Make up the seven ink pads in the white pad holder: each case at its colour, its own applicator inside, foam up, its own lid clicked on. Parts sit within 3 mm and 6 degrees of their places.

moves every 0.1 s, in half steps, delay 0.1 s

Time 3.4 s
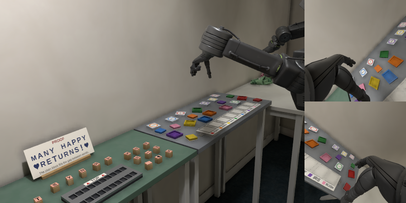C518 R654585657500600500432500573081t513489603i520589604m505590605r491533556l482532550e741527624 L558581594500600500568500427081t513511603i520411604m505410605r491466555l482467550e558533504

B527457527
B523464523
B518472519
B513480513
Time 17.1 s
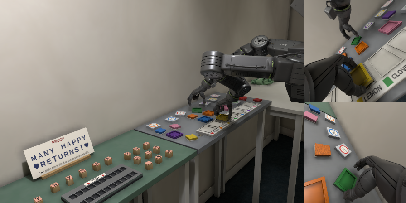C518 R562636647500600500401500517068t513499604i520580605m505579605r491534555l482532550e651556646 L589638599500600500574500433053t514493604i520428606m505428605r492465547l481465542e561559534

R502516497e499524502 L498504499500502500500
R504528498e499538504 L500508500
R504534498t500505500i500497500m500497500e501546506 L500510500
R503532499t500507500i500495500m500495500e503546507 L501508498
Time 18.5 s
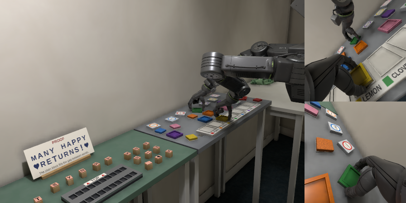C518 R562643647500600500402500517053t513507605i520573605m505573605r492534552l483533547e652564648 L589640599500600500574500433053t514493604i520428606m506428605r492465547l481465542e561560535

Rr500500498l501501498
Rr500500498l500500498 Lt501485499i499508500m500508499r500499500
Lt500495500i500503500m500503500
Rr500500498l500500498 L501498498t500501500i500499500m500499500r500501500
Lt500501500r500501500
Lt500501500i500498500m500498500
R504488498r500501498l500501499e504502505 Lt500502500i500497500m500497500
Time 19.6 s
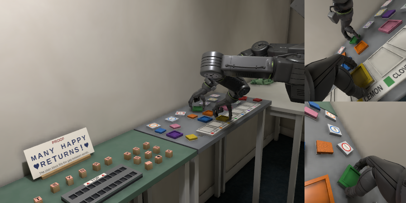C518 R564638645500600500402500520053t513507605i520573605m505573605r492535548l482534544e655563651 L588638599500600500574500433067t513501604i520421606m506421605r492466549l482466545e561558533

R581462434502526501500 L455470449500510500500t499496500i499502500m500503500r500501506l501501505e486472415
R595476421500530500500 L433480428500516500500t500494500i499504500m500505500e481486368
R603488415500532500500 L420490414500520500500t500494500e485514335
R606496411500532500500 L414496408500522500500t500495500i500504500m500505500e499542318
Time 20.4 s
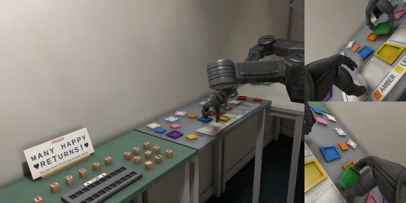C518 R593634621499600500414499550053t513507605i520573605m505573605r492535548l482534544e664557657 L566634576500600500559500420051t513491604i520427606m506428605r492467555l482467550e562562488

R573518443499532497500e470502480 L411498406500522500500t500502500i500502500l500500501e556520377
R548526462499530497500e465498477 L411498406500522500500m500499500r500500501l500500501
R528528480501526498500e463500473 L410498408500522500500t500503500
R513520492501518498500 L415498414501524503500
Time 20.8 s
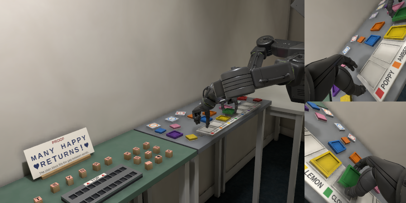C518 R602637614500600500424499565053t513507605i520573605m505573605r492535548l482534544e660557654 L550634559501600500548499412051t513493604i520428606m506429605r492466556l482467551e570565470

L424500422501524503500
L442504438501522503500
L459510457501518503500
L479510474499512502500
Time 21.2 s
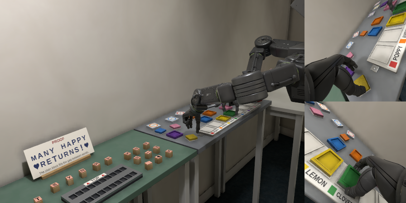C518 R602638614500600501426500567053t513507605i520573605m505573605r492535548l482534544e658557652 L541635550500600500539500408051t513493604i520428606m506429605r492466556l482467551e576566463

hold
hold
L501498498
hold
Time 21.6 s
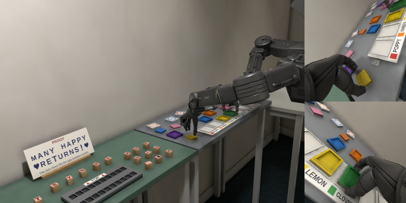C518 R602638614500600501426500567053t513507605i520573605m505573605r492535548l482534544e658557652 L540636549500600500536500407051t513493604i520428606m506429605r492466556l482467551e576566463

Rt502520498r500501499l500501499
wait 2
L503498502
R503500502 L505498503
hold
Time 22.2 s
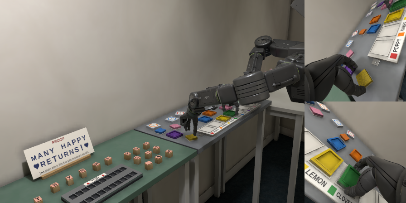C518 R602638614500600501426500567053t513508605i520573605m505573605r492536547l482535543e658557652 L540636549500600500536500407051t513493604i520428606m506429605r492466556l482467551e576566463

hold
R502498501
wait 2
R502500501e498494499 L504506498
R502504501500498500500e497488498 L504516498
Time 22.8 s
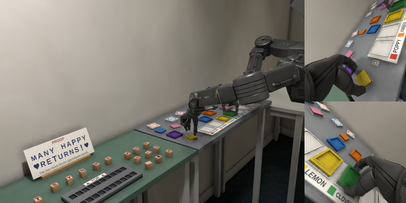C518 R602638614500600501426500567053t513508605i520573605m505573605r492536547l482535543e658557652 L540636549500600500536500407051t513493604i520428606m506429605r492466556l482467551e576566463

R503506502e493484493 L504526498
R502508501e491484492 L504532498t500497500i500502500m500503500
R501506498e491490492 L504528501t500494500i500504500m500505500
Re491492492 L504522501m500505500
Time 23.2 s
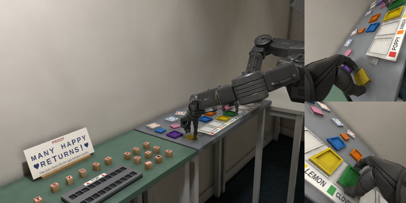C518 R602639614500600500425500566053t513507605i520573605m505573605r492536547l482535543e657555651 L540640549500600500536500407049t513492604i520429606m506430605r492466556l482467551e575566464

R504502501 Lt500495500i500504500m500505500
R505502503 Lt500496500i500505500m500505500
Lt500496500i500505500m500505500
R502502501 L503500499t500501500i500505500m499500500
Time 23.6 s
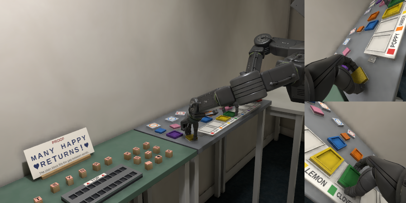C518 R602640614500600501425500566053t513507605i520573605m505573605r492536547l482535543e656554651 L540642549500600500536500407040t513487604i520434606m506435606r492466556l482467551e574566465

Lt500497499i500502499m500502499r500500499l500500499
Lt501489498i499504499m500505498r500500498l500500498
Lt501481497i499507499m500508498r500500497l501500498
R503500499t500520498i500491500 Lt501481497i499508499m500509498l501500498
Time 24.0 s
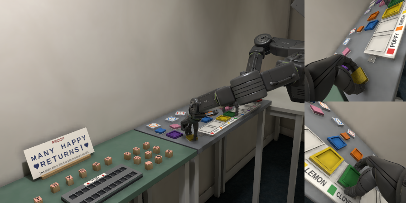C518 R602640614500600501425500566053t513507605i520573605m505573605r492536547l482535543e656555651 L540643549500600500536500407038t513487604i520436605m505436605r492466555l482467549e574566465

Lt501481497i499509499r500500498l501500498
Li499510498m499510497r500500498
Rt500515498i500493500m500493499 L502496501r500500498l500500498
Rt500505500i500498500m500497500 L503486502r500500498l500500498
R503498499t500499500i500501500m500501500 L507470504
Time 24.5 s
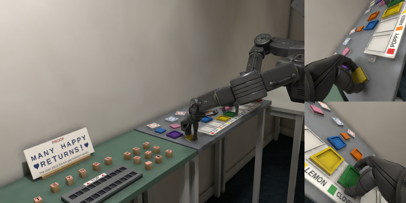C518 R602640614500600501425500566054t513507605i520573605m505573605r492536547l482535543e656555651 L540642549500600500536500407037t513486604i520436605m505437605r492466551l482467546e574566465

Rt500499500m500501500 L518454516500496500500i500509499m500509498r500500498l500500498
Rt500498500i500502500m500502500 L533446531500490500500
R502496501t500498500i500503500m500502500 L554452552500486500500
R502492501t500494500i500506500m500506500r500500501l500499501 L571464570500482500500r500499498l500499499
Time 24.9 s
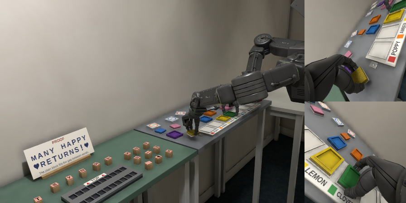C518 R602640614500600501425500566058t513505605i520575605m505575605r492536547l482535543e656555651 L544635552500600500539500408037t513486604i520436606m505436605r492467549l482467544e575566465

R502480504i500504500m500505500r500498503 L582478582502480501500
R503468509m500503500r500499505l500498504 L588488588502480501500
R507466538499502502500r500499503l500499503 L590494589503480499500
R508472568r500500502l501499505 L591496591503480499500i499509498r499499499l500499499
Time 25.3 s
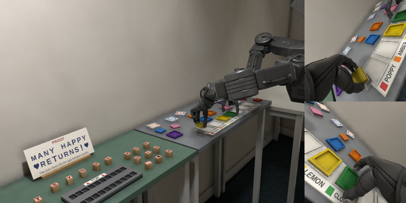C518 R602636616500600500425500566068t513499605i520579606m505580605r492534551l482533546e658552652 L556633565500600499549499413037t513486604i520436606m505436605r492466548l482466544e568565474

R512482596500504500500r500501503e563478536 L591498591503480499500
R513492609500506500500r500500503l501500503 L590496592503478499500
R514494614500508500500 L591498591503478499500
R514498614500508500500r500500502l500500501e576512540 L591498591500478500500
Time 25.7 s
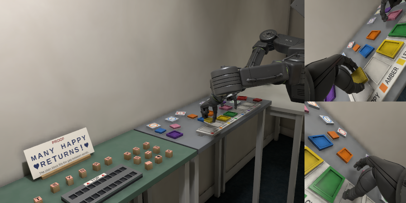C518 R604634631500600500427500568068t513499605i520579606m505580605r492534554l482533549e668549658 L570633580500600500558500419037t513486604i520436605m505436605r491465547l482465543e561566491

R513498611500508500500e575528539 L591498591500480500500
R513500604r500500501e574540536 L590498589500480500500e490504663
R512506584502506501500e555536526 L582498580500480500500e499492655
R508512560502506501500 L570500565502480501500e510482638
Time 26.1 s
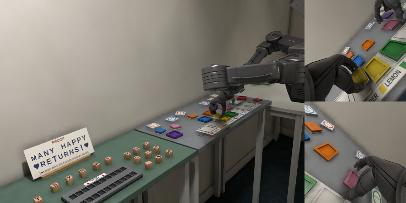C518 R605634648501600500430501571068t513499605i520579605m505580605r492534555l482533550e680554664 L583633594500600500567499426037t513486604i520436605m505436605r491465547l482465543e558567516

R506510535 L548506543502482501500e513482604
L528514523502484501500e512488570
R502502504
L504508501500494500500
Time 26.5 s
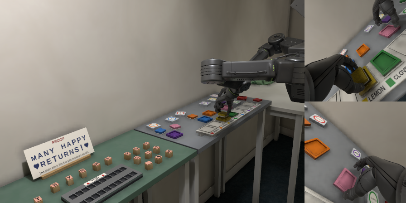C518 R606636652500600500431500572068t513499605i520579605m505580605r492534555l482533550e682555665 L589634599500600500573500432037t513486604i520436605m505436605r491465547l482465543e559565529

hold
L501500498
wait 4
R499498497 L499500497
L498500496
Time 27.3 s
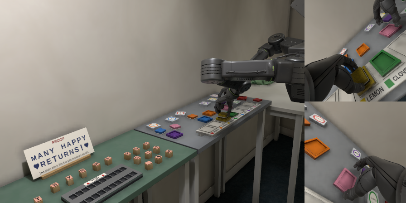C518 R606636652500600500431500572068t513499605i520579605m505580605r492534555l482533550e682556665 L589635599500600500574500433037t513486604i520436605m505436605r491465547l482465543e559565530

hold
hold
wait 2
R502508497 L503502499
R502518497 L502504501e502490508
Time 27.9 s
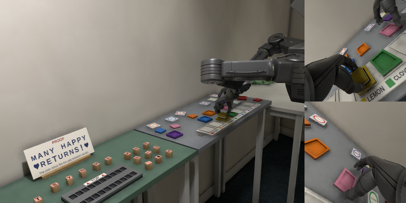C518 R605636652500600500431500572068t513499605i520579605m505580605r492534555l482533550e682556665 L589635599500600500574500433037t513486604i520436605m505436605r491465547l482465543e559565529

R501530498 L502508501e503484514
R503536499t500503500i500498500m500498500 L502512501e501482513
R503534499t500505500i500496500m500495500 L503514499
R503528499i500496500 L501512498
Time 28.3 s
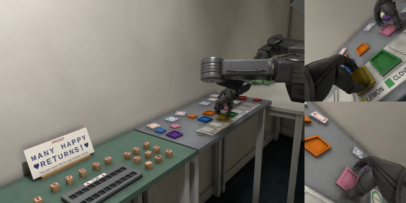C518 R605640652500600500431500572066t513500605i520579605m505579605r492534555l482533550e680559665 L589636599500600500574500433037t513486604i520436605m505436605r491465547l482465543e560563531

Rt500505500i500496500m500495500 L501508498
Rt500505500i500496500m500495500
Ri500496500m500495500
Rt500499500i500496500m500500499
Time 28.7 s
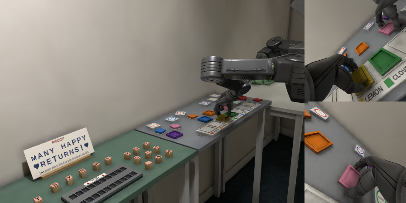C518 R606643652500600500431500572056t513505605i520574605m505574606r492534555l482533550e680560664 L589638599500600500574500433037t513486604i520436605m505437605r491465547l482465543e560563531

Rt500505500i500499500m500498499
Rt500513500i499496500m500495499r500500498l500500498
R501498498t501520498i499493500m500492499 Lt501486497i499506499m500506499r500499500
R501486498t501519498i499492500m500491499r500500498l501500498 L501500498t500495500i500502500m500502500e501492503
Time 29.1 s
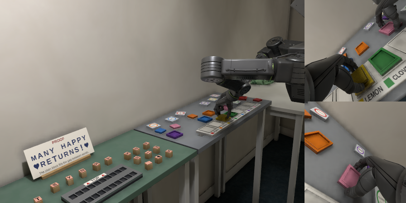C518 R606643652500600500431500572054t513507605i520573605m505573605r492534554l482533548e680560664 L589638600500600500574500433037t513486604i520436605m505437605r491465547l482465543e560563532

R507472500t501519498i499490500m500490499r499500498l501500498 Lt500501500i500499500m500499500r500501500e501486506
R527460503m500489499r499500498 Lt500501500i500499500r500501500
R551458507500498500500r500500498l500500498 L501498498t500501500i500498500m500498500
R576466511r500500498l500500498e590494520 Lt500502500i500497500m500497500
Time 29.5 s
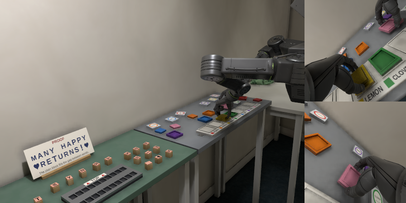C518 R608639652500600500431500572053t513507605i520573606m505573605r491534552l482533547e684557665 L589638600500600500574500433041t512489605i520435605m505435605r492465547l482465543e560562532

R592480512500496500500e605508518 L501494498t500505500i500494500m500493500r500500501l500500501e501486506
R602490516500496500500r500500498l500500498e616518516 L501480498t500510500i500489500m500489500l501502502e502474501
R604496516500494500500e626526508 L494468501t500511500i500488500m500488500r500501505l500502504e501468496
R606498517e629526500 L473464509500504500500r500501504l500501503e498466482
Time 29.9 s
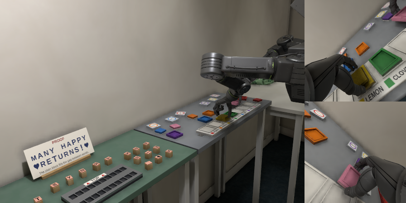C518 R623636655500600500429499571053t513507605i520573606m505573605r492534549l482533544e702559668 L589636600500600500574500433059t512497605i520425606m505425605r492466549l482467545e560559532

R604500516500494500500r500501498l500501499e627528492 L449472519500506500500l500500502e496480473
R597500513e622528484 L429482525500508500500m500498500r500500502l501500501e493492467
R583502511500494500500e607526479 L417492529500510500500l501500501
R559506508 L412500529500512500500r500500502l500500501
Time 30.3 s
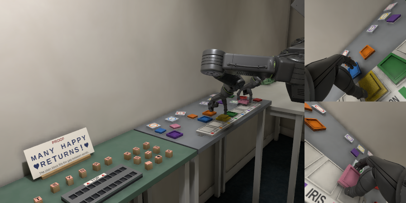C518 R638636658499600500427499569053t513507605i520573606m505573605r492535548l482534543e721564667 L580632603500600500571500430068t512501605i520421605m505421605r492466553l482467547e559556528

R536514504499496497500 L415508528502512501500l500500501
R518512502 L432518520502510501500r500500502l500500501
R507508500 L452524514502510501500r500500502l500500501
L475520505l500500501
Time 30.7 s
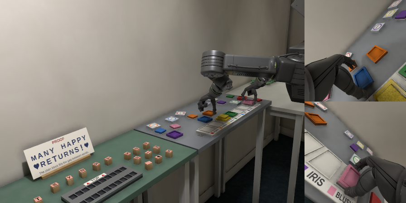C518 R643638659500600500426500567053t513507605i520573606m505573605r492535548l482534543e727565665 L568634607500600500567500426068t512501605i520421605m505420605r492466555l482467548e559558525

L490512501l500500501
Ll501500501
hold
hold
